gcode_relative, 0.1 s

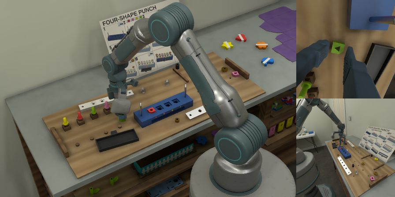R 556 81 46, -10 4 -99, -91 39 11, 34. Base. Camera -482 761 1174, 60 -47 -65, -64 -77 -4

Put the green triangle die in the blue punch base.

G91 G1 X-0.4 Y-0.7 Z-6.0 A0.0 B0.0 C0.5 S34.2
